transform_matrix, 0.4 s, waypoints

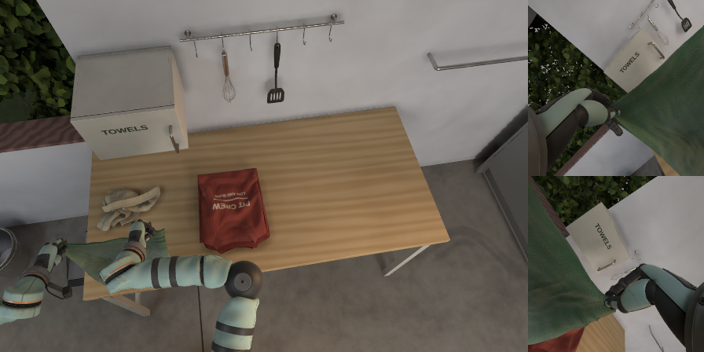R 510 -96 1339, 30 -26 -92, 95 0 31, 0, tips 13 33 105, 19 43 106, 4 32 101. L 487 147 1327, 31 0 -95, -95 0 -31, 0, tips 19 -57 97, 17 -66 105, 5 -27 99. Base. Camera 122 -360 2335, 46 -7 -89, -16 -99 0
right matrix: 0.084 0.950 0.301 0.510 0.967 -0.004 -0.256 -0.096 -0.242 0.312 -0.919 1.339; gripper: 0.000; thumb: 0.013 0.033 0.105; index: 0.019 0.043 0.106; middle: 0.004 0.032 0.101
left matrix: -0.003 -0.949 0.314 0.487 -1.000 0.003 0.000 0.147 -0.001 -0.314 -0.949 1.327; gripper: 0.000; thumb: 0.019 -0.057 0.097; index: 0.017 -0.066 0.105; middle: 0.005 -0.027 0.099
base: 0.000 0.000 0.000

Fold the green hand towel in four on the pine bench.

right thumb: 0.018 0.071 0.082; index: 0.013 0.016 0.090; middle: 0.004 0.028 0.098
left matrix: -0.003 -0.949 0.316 0.486 -1.000 0.003 -0.001 0.147 0.000 -0.316 -0.949 1.328; thumb: 0.018 -0.074 0.084; index: 0.017 -0.048 0.101; middle: 0.005 -0.027 0.098
